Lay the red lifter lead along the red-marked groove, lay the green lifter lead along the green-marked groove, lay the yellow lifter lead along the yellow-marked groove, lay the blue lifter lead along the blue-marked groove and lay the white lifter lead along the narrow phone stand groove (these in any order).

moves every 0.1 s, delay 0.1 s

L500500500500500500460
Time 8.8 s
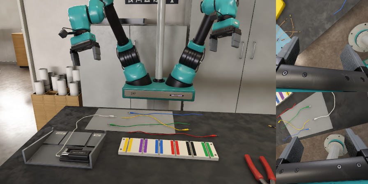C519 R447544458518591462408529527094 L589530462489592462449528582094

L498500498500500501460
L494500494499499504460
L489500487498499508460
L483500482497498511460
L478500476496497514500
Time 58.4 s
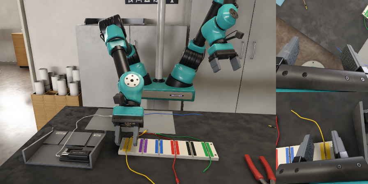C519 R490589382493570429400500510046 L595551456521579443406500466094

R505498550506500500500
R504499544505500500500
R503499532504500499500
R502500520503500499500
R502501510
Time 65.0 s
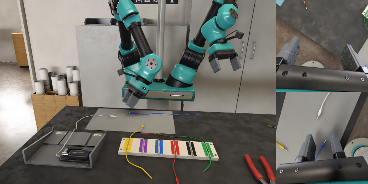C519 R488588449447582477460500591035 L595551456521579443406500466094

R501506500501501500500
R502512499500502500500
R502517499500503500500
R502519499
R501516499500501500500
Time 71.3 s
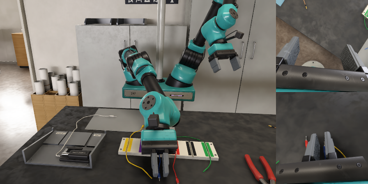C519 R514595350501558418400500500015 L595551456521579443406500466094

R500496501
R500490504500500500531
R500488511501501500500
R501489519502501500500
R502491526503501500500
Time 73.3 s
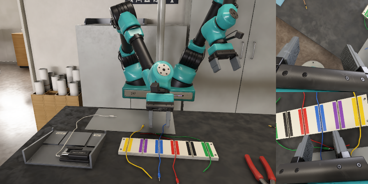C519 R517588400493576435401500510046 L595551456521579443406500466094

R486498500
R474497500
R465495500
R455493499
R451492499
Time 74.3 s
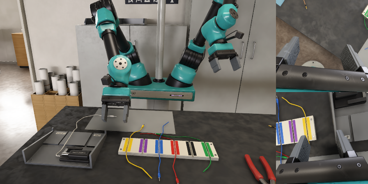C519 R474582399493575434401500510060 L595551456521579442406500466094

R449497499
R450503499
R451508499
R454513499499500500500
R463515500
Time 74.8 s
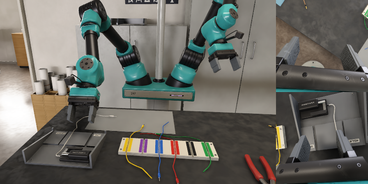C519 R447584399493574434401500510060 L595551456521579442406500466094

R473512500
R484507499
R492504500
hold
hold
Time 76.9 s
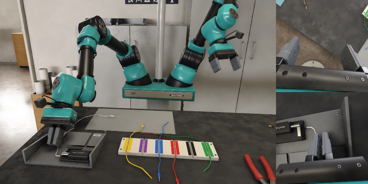C519 R433595383493574433400500510006 L595551456521579443406500466094

R502497505
R504497510
R504499513
R503499516501500500500
R503500517
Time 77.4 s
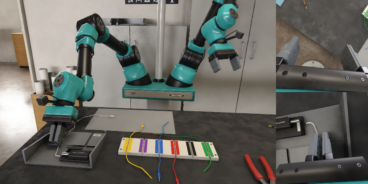C519 R434594388493574434401499510006 L595551456521579443406500466094

R502501518501500499500
R502501520
R502501520501500500500
R502501519
R502501519501499499500
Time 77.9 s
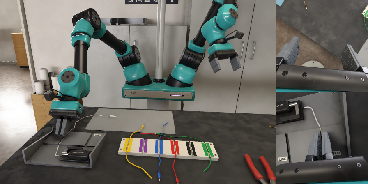C519 R435594398493576435401499510006 L595551456521579443406500466094

R501501519
R502502518501500500500
R501504518501500500534
R501505517
R501504515
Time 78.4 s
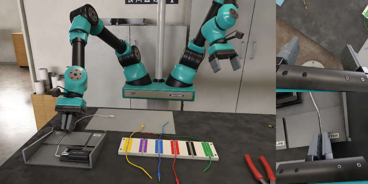C519 R436595408493576436400500510012 L595551456521579443406500466094

R503502512
R502500508
R501493506
R500485504499500500500
R500483503
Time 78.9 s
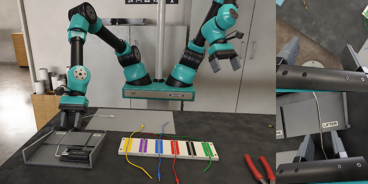C519 R437593413493576436400500510040 L595551456521579443406500466094

R501486502499500500500
R501491501
R500497500
hold
hold
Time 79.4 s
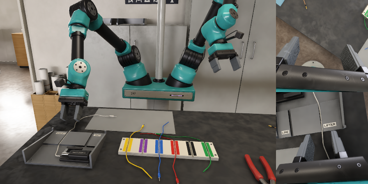C519 R437589414493575435400500510040 L595551456521579443406500466094

R500496504500501500540
R501490509500502500540
R502482516501502500540
R503476523501503500540
R503469529501505500534
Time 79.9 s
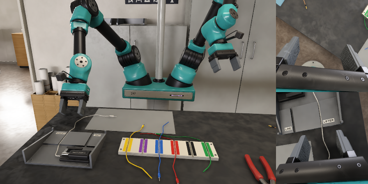C519 R438581420491576435401500513069 L595551456521579443406500466094

R503465532501506500500
R504463534501506500500
R503465533502506500500
R503468530502505500500
R503472527501504499500
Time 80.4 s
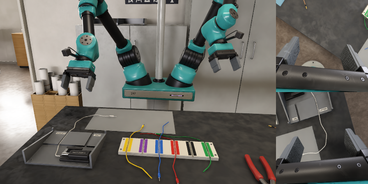C519 R440562438485577438403500524094 L595551456521579443406500466094

R502480519501503499500
R501488511501502500500
R501495505
hold
hold
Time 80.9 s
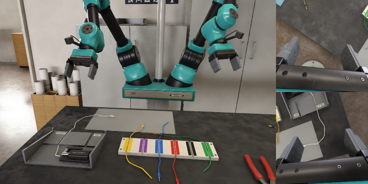C519 R440556444483578439404500527094 L595551456521579443406500466094

hold
hold
hold
hold
hold
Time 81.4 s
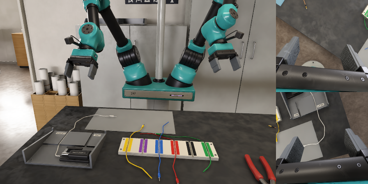C519 R440556444483578439404500527094 L595551456521579443406500466094

hold
hold
hold
hold
hold
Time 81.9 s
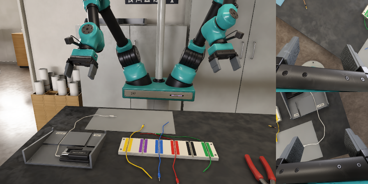C519 R440556444483578439404500527094 L595551456521579443406500466094

done
